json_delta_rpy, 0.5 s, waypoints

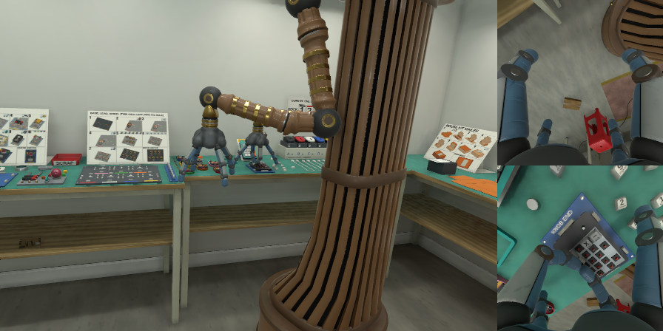R 569 -9 812, 0 0 -100, -94 34 0, 3, tips 0 -11 161, 128 0 171, 0 12 161, -126 0 172. L 199 538 915, 0 0 -100, 0 -100 0, 195, tips 0 110 179, 110 0 179, 0 -110 179, -110 0 179. Base. Camera -855 1211 1276, 75 -62 -25, -62 -78 7

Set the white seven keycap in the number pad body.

{"right": {"position": {"x": 0.6, "y": -0.4, "z": -0.1}, "rotation": {"roll": 0.0, "pitch": -0.1, "yaw": 0.5}, "grip": 0.08, "thumb": {"thumb_x": 0.0, "thumb_y": -9.5, "thumb_z": 1.0}, "index": {"index_x": 12.0, "index_y": 0.0, "index_z": -9.1}, "middle": {"middle_x": 0.0, "middle_y": 8.1, "middle_z": 0.6}, "ring": {"ring_x": -13.0, "ring_y": 0.0, "ring_z": -9.1}}, "left": {"position": {"x": -0.1, "y": -0.1, "z": 0.0}, "rotation": {"roll": 0.1, "pitch": 0.0, "yaw": 0.0}}, "base": {"forward": 0.5, "left": 0.7, "turn_left": 0.0}}
